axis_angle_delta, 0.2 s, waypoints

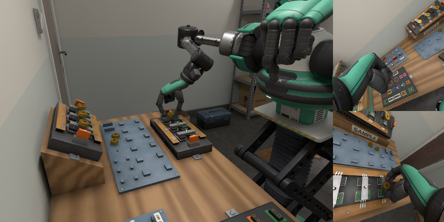R 430 -193 73, 1 -1 -100, 86 -51 2, 28, tips 12 25 123, 24 68 125, 6 67 124, -10 42 57, -22 41 51. L 431 243 305, 0 0 -100, -100 1 0, 0, tips 21 -44 81, 17 -48 125, 6 -43 74, -10 -40 66, -22 -38 60. Base. Camera 736 500 387, -36 -85 -38, -92 39 0

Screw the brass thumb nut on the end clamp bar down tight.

right position: 0.0 -0.1 -0.1; rotation: 0.04 0.02 1.00 5.8; gripper: 3.2; thumb: 0.3 -0.2 0.0; index: 0.0 0.2 0.0; middle: 0.0 0.3 0.1; ring: 0.0 -0.3 0.7; little: 0.1 -0.3 0.7
left position: 0.0 -0.1 0.0; rotation: -0.40 -0.32 -0.86 0.6; thumb: 0.0 0.0 0.0; index: 0.0 0.0 0.0; middle: 0.0 0.0 0.0; ring: 0.0 0.0 0.0; little: 0.0 0.0 0.0
base: 0.0 0.0 0.0
